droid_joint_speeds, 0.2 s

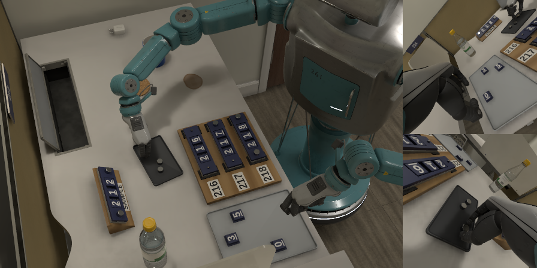R joints 95 44 -88 51 121 -60 -65, 669 -326 19, 0 0 -100, 50 86 0, 10, tips 15 29 124, 16 64 126, 6 43 74. L joints 95 49 -67 105 72 -72 24, 600 188 158, 0 0 -100, -87 50 0, 22, tips 16 -21 107, 16 -73 108, 7 -44 74. Torso joints 152. Base. Camera 1214 386 1228, -46 -40 -79, -66 75 0

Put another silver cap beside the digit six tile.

[0.01, 0.00, 0.00, 0.01, 0.00, 0.00, 0.01, 0.96, 0.000, 0.011, 0.000, 0.002, -0.014, 0.001, 0.000, 0.000, 0.000, 0.00, 0.00, 0.00, 0.00, 0.00, 0.00, 0.00, 0.77, 0.000, 0.000, 0.000, 0.000, 0.000, 0.000, 0.000, 0.000, 0.000, 0.000, 0.000, 0.000, 0.00]
